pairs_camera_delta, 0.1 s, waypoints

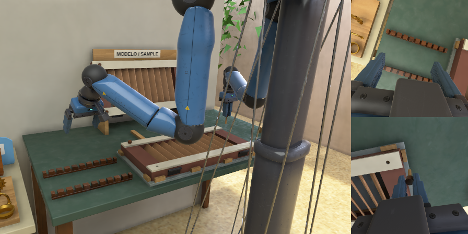R 281 -17 1568, -5 95 29, 84 -12 53, 16. L -329 31 1001, -39 68 62, 76 -15 64, 94. Base. Camera 558, 5 -95 -30

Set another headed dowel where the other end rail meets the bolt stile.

R: position x=-43 y=+2 z=-9 rotation rx=-0.3 ry=+0.0 rz=+0.5 grip=-16 | L: position x=+0 y=+0 z=+0 | base forward=+0 left=+0 turn_left=+0.0
